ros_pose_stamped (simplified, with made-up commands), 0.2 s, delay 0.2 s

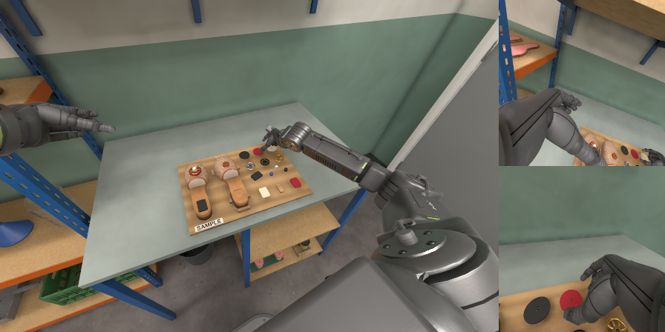R 613 -367 63, 41 45 -79, 74 -67 0, 33, tips 13 8 105, 13 71 105, 5 37 63, -9 34 56, -18 33 50. L 515 53 359, 20 -81 -55, -92 -34 18, 81, tips 13 10 103, 18 -89 104, 3 -89 105, -11 -90 102, -24 -88 86. Camera 123 -39 561, 60 -33 -73, -48 -88 0
right_pose: {position: {x: 0.6133, y: -0.3672, z: 0.0632}, orientation: {x: -0.866, y: -0.381, z: -0.297, w: 0.131}}
right_gripper: {position: 0.0333}
right_thumb: {thumb_x: 0.0127, thumb_y: 0.0077, thumb_z: 0.1047}
right_index: {index_x: 0.0130, index_y: 0.0707, index_z: 0.1055}
right_middle: {middle_x: 0.0052, middle_y: 0.0366, middle_z: 0.0629}
right_ring: {ring_x: -0.0085, ring_y: 0.0339, ring_z: 0.0560}
right_little: {little_x: -0.0181, little_y: 0.0329, little_z: 0.0500}
left_pose: {position: {x: 0.5150, y: 0.0529, z: 0.3588}, orientation: {x: 0.744, y: -0.468, z: 0.341, w: 0.333}}
left_gripper: {position: 0.0806}
left_thumb: {thumb_x: 0.0126, thumb_y: 0.0103, thumb_z: 0.1033}
left_index: {index_x: 0.0178, index_y: -0.0890, index_z: 0.1043}
left_middle: {middle_x: 0.0034, middle_y: -0.0895, middle_z: 0.1053}
left_ring: {ring_x: -0.0106, ring_y: -0.0901, ring_z: 0.1021}
left_little: {little_x: -0.0236, little_y: -0.0879, little_z: 0.0857}

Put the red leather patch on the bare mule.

right_pose: {position: {x: 0.6264, y: -0.3572, z: 0.0233}, orientation: {x: -0.866, y: -0.381, z: -0.297, w: 0.130}}
right_gripper: {position: 0.0331}
right_thumb: {thumb_x: 0.0128, thumb_y: 0.0075, thumb_z: 0.1047}
right_index: {index_x: 0.0130, index_y: 0.0709, index_z: 0.1055}
right_middle: {middle_x: 0.0052, middle_y: 0.0366, middle_z: 0.0630}
right_ring: {ring_x: -0.0085, ring_y: 0.0339, ring_z: 0.0561}
right_little: {little_x: -0.0179, little_y: 0.0329, little_z: 0.0496}
left_pose: {position: {x: 0.5156, y: 0.0530, z: 0.3586}, orientation: {x: 0.744, y: -0.468, z: 0.341, w: 0.333}}
